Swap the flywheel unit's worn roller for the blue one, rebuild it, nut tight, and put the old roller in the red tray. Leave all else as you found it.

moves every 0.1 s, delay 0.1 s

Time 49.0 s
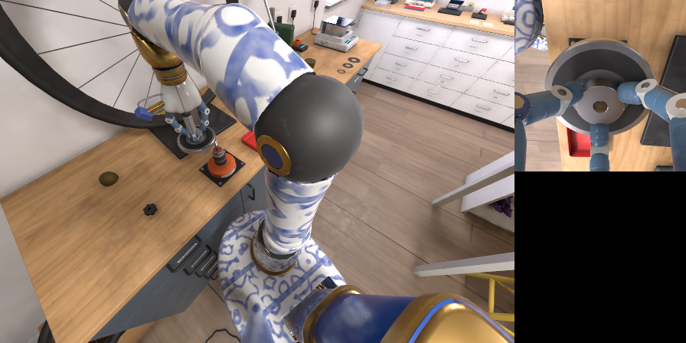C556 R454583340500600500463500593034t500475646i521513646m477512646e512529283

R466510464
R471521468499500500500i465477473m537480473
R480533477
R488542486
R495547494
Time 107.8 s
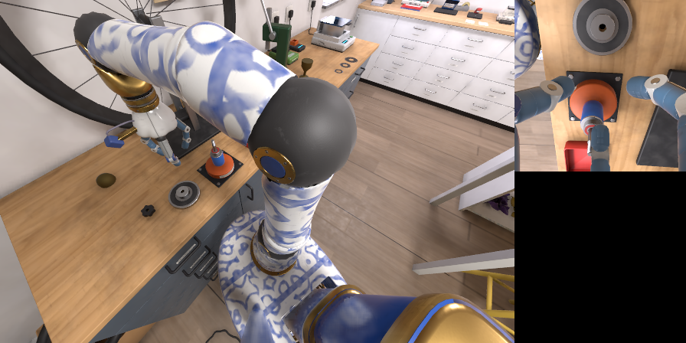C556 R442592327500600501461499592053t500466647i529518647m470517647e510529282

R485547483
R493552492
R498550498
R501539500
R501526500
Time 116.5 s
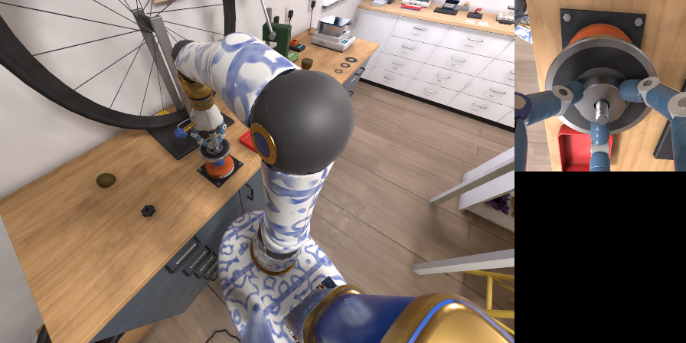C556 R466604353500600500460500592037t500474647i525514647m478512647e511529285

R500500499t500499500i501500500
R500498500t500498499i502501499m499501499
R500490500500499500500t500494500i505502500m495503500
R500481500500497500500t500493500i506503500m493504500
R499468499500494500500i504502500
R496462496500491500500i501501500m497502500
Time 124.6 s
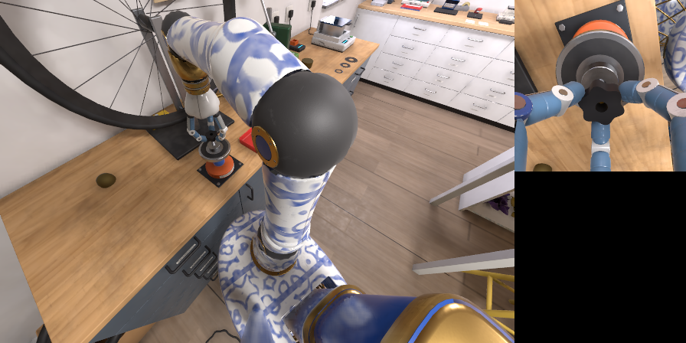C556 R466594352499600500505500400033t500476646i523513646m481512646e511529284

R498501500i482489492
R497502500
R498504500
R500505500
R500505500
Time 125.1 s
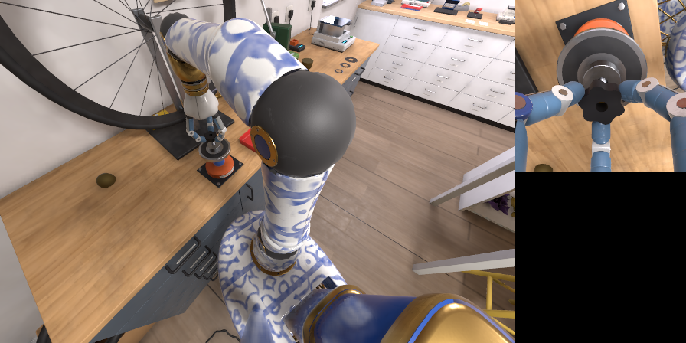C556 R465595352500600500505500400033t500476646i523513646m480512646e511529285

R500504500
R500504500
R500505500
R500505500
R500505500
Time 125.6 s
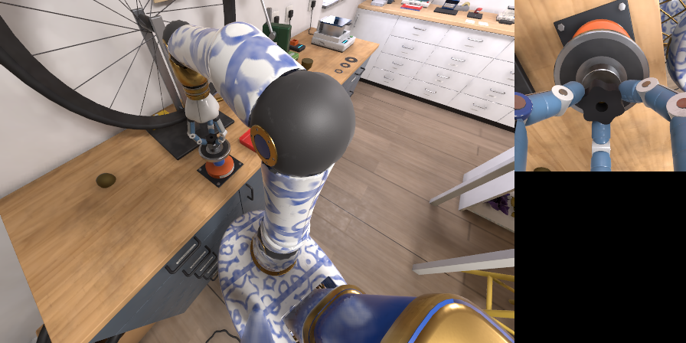C556 R465597352500600500505500400033t500476646i523513646m481512646e511529285

R500505500i482490492
R500505500
R500500500t500515494i479489490m517489491
Rt500516493i478488489m518488490
hold
hold
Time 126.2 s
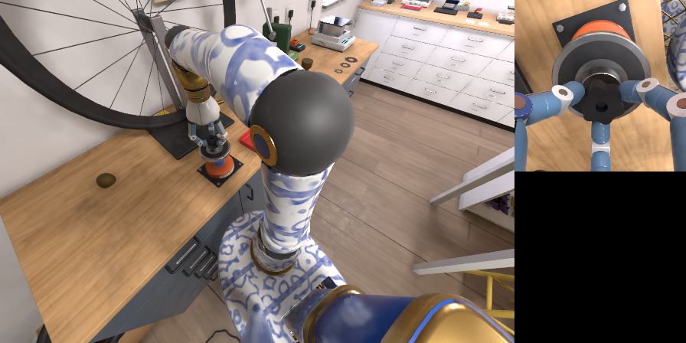C556 R466599352500600500505500400033t500476646i522513646m480512646e511529285

Rm519489490
hold
R499500500500502500500t500514494i481490491m516490492
R499500500500520500500t500513495i482490492m515491493
R499500500499543500500t500514494i481490491m516490492
R500500500499557500500t500516493i478488489m519489490
R500500500499561500500t500518492i476487488m521488489
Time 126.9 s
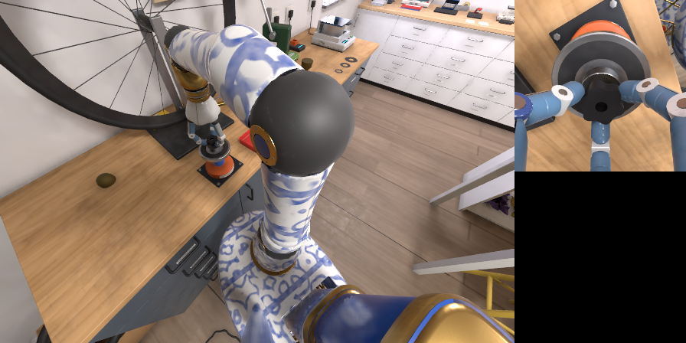C556 R466599353500600500466500406033t500476646i522513646m480512646e511529285

R500500499500561500500t500519491i475487487m522487487
R499500499499560500500
R499500499499560500500i476487487
R499500499499561500500
R499500499499562500500
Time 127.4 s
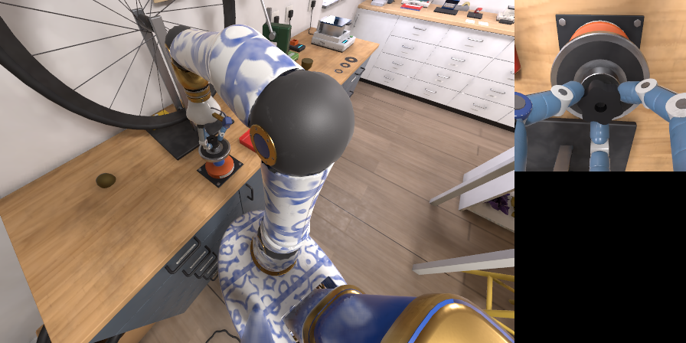C556 R466599353500600500401500486032t500475646i521513646m480511646e511529285

R499500499499561500500
R499500499499561500500
R499500499500560500500
R499500499500561500500
R499500499499561500500
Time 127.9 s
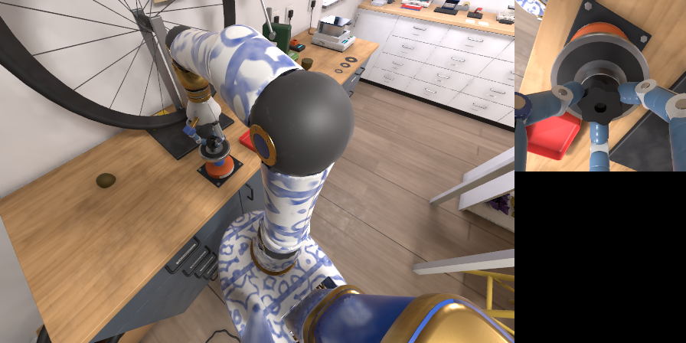C556 R466599353500600501442500581032t500476646i521514646m479511646e511529285

R498500500499561500500i478486487m524489487
R498500500500561500500
R499500500500561500500
R499500500500560500500
R499500500500561500500
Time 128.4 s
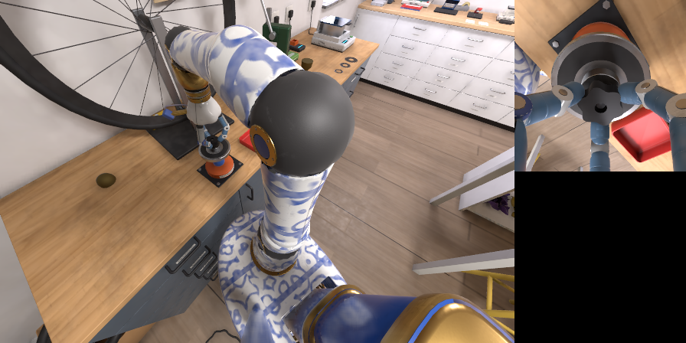C556 R466599352500600500545500589032t500476646i521513646m480512646e511529285

R499500501500561500500
R499500501500561500500
R499500501500561500500
R500500501500562500500
R500500501500559500500
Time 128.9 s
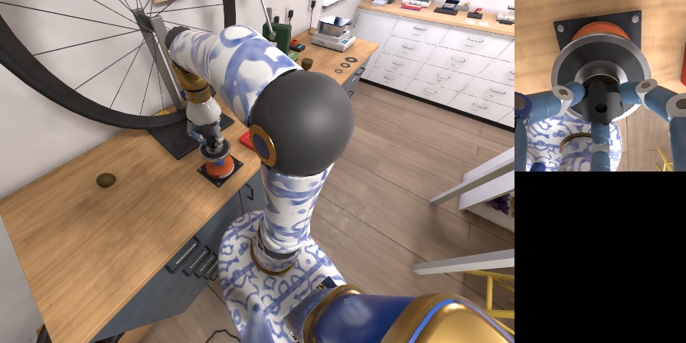C556 R466599352500600500600500501032t500476646i521514646m480512646e511529285

R500500501500541500500
R501500501500518500500
hold
hold
R501499501t499512495i486491493m515492493
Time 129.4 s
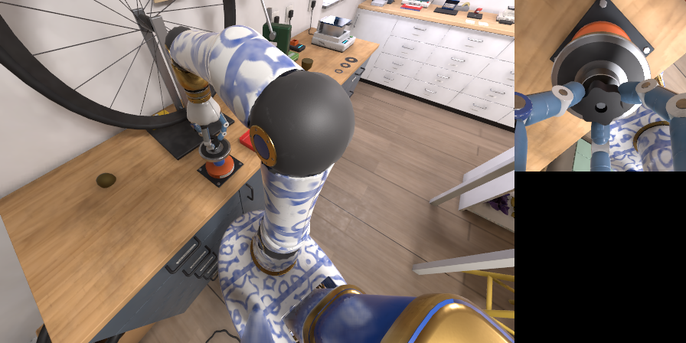C556 R466599352500600500589500454033t500476646i521514646m480512646e511529285

R501498501500499500500t500502499i497498499m503499499
R501498501500495500500t500499500i501500500m499500500
R501498501500487500500t500499500i501501500m499501500
R500499501500469501500t500499500i502501500m499501500
R500500500500451501500t500498500i502501500m499502500
R500500500501442500500t500493500i506502500m495504500
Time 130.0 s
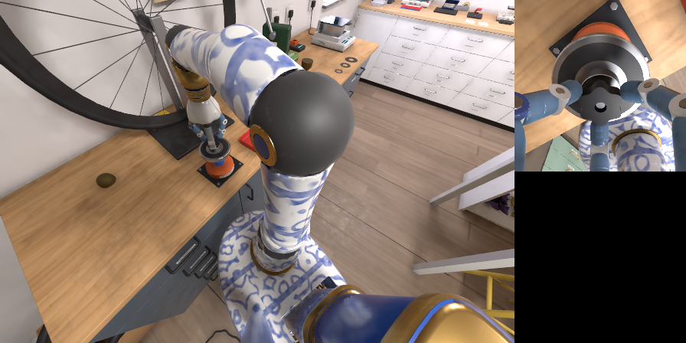C556 R466599352500600500600500494039t500473646i524515646m476513647e511529285

R500500500501441500500i505502500m494504499
R500500500500440500500m495503500
R500500500500440500500
R500500500500440501500
R500500500500441501500
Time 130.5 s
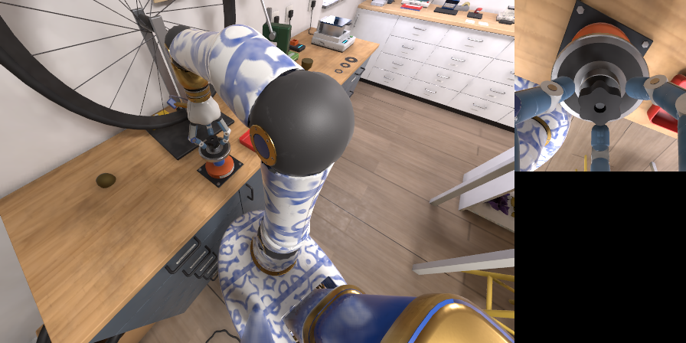C556 R466599352500600500553500585051t500467646i529517646m471517647e511529285

R501500500501441500500
R500500500501440500500
R500499500500440500500
R500500500500440500500
R500500500500440500500
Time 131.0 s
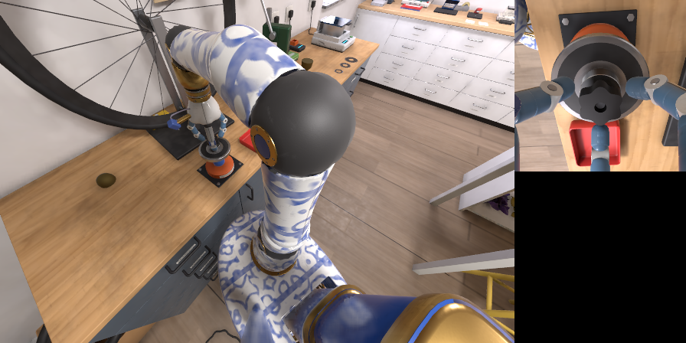C556 R466599352500600500451500587051t500466646i529517646m471517647e511529285

R500500500500440500500
R500500501500440500500
R500500500501440501500
R500500500501440501500
R500500500501440500500
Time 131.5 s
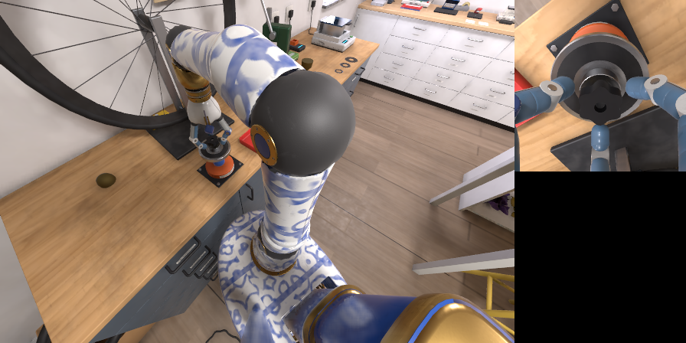C556 R466599353499600500400499499051t500466646i529517646m471517647e511529285

R500500500500440500500
R500500500500440500500
R500500500501440500500
R500500500501440500500
R500499500501441500500
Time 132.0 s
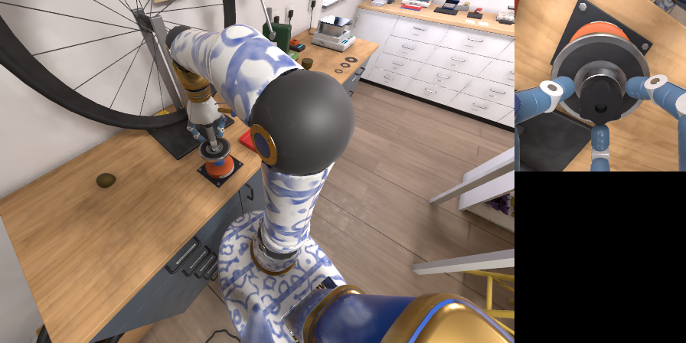C556 R466599353500600500454500411051t500466646i529517646m471517647e511529285

R500499500500444500500
R500500500500464500500
R500500500500486501500
hold
hold
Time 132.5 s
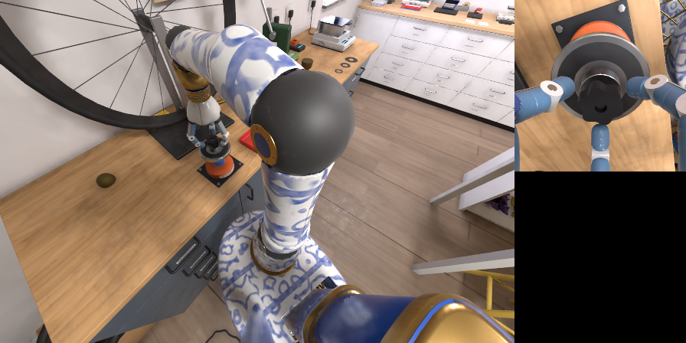C556 R466599352500600500506500400051t500466646i529517646m471517647e511529285

Rt500502500i498499500m503498500
Rt500504500i497497500m504497500
Rt500504500m504497500
Rt500504500i497498500m505497500
Rt500504500i496498500m505498500
Rt500504500m505498500
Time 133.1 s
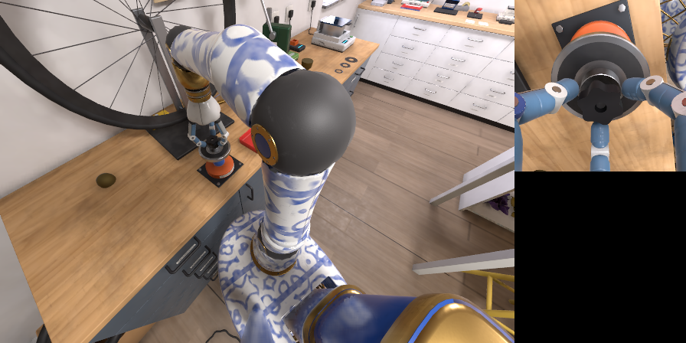C556 R466599353500600500505500400041t500471646i525514646m476514647e511529285

Rt500504500i496498500m505497500
Rt500504500i496498500m500500499
Rt500503499i495497498m506497497
Rt500510496i486492494m515491493
Rt500513494i483490491m519489491
hold
R501500500500504500500i484491492
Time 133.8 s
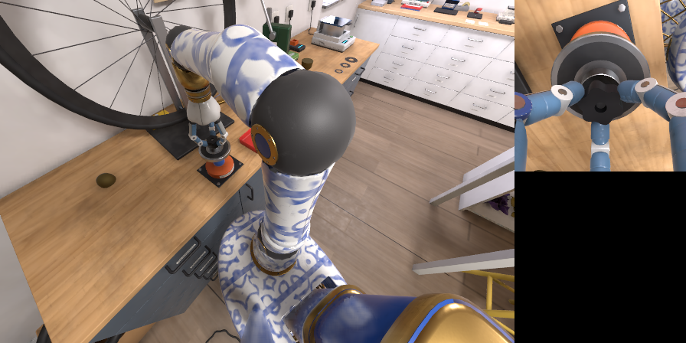C556 R466599352500600500505500400033t500476646i522513646m479512646e511529285

R501500500500524499500
R500500500500546499500
R500500500500558500500t500513495i483491492m518489491
R501500500499561500500t500515493i480490490m520488489
R501500500499562500500t500517493i478489489m522486488
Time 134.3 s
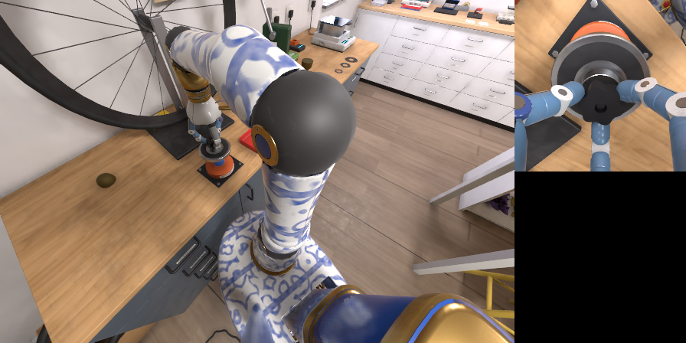C556 R466599353500600500435500424033t500476646i522512646m479512646e511529285

R500500500499561500500t500518492i477488488m524486487
R500500499500560500500
R500500500499560499500t500517492
R500500500499561499500
R500500500499561500500
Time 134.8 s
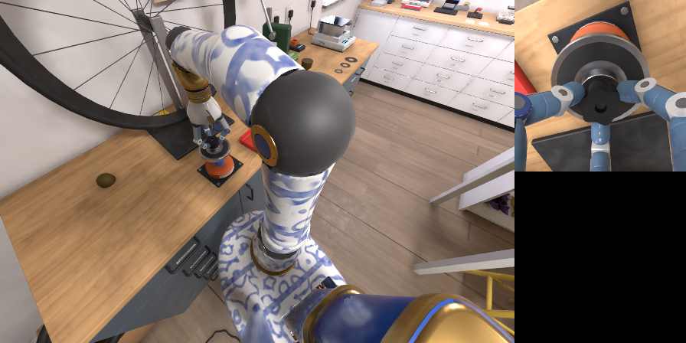C556 R466599353500600500403500523033t500476646i522512646m480512646e511529285

R500500499500561500500
R500500499499561500500
R500500500499560500500
R500500500499560500500
R499500500500560500500
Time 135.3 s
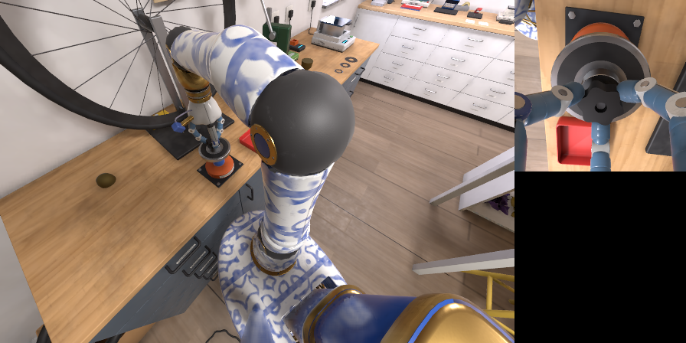C556 R466599353500600500475500597033t500476646i522512646m480512646e511529285

R499500500500561500500
R499500500500561500500
R499500500499561500500
R500500500499561500500
R500500501500561500500
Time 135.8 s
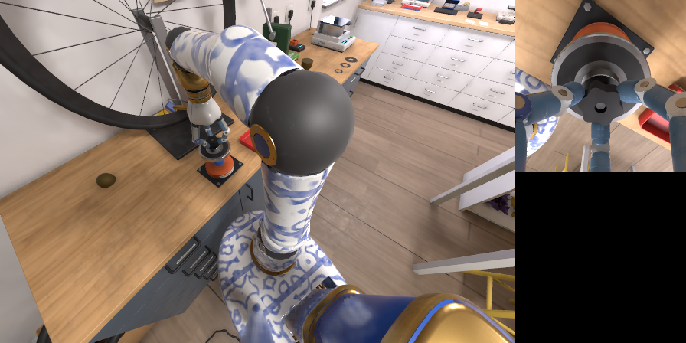C556 R466599352500600500575500566033t500476646i522512646m480512646e511529285

R500500501500561500500
R500500501500560500500
R500500501500560500500m522486487
R500500501500557500500
R500500501500536500500
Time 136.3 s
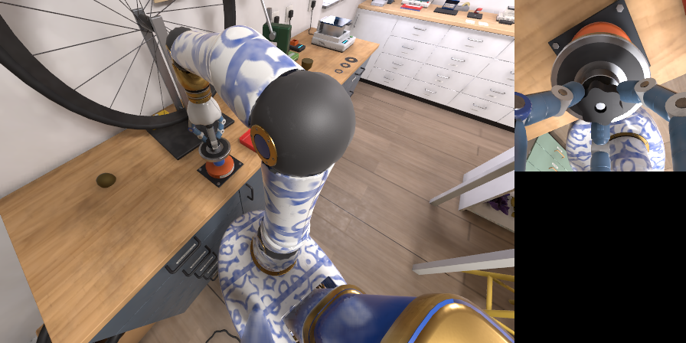C556 R466599352500600500594500466033t500476646i522512646m479512646e511529285

R500500500500515500500
hold
hold
Rt500511495i484493493m515490493
R500499501500499500500t500504499i494497498m505497498
R500498501500495500500t500499500i501500500m500501500
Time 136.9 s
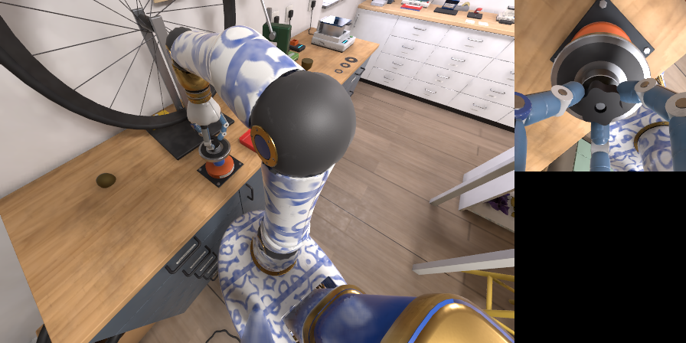C556 R466599352500600500589500454034t500475646i522512646m479512646e511529285

R500499501500487500500t500499500i501500500m499501500
R500499500500469500500t500498500i502500500
R500499500500452500500t500498500i502501500m499501500
R500500500501442500500t500494500i505502500m495504500
R500500500501440501500i505503500m494504500
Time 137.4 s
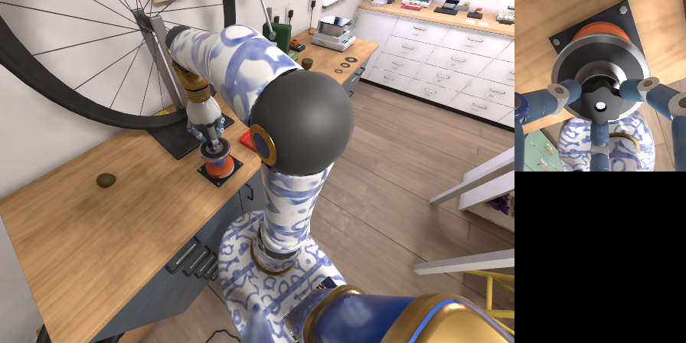C556 R466599352500600500599500515041t500471646i525514646m476514647e511529285

R501500500500440501500m495503500
R501500500500440500500t500498500
R500500500500440500500
R499500500500441500500
R500500500500441500500
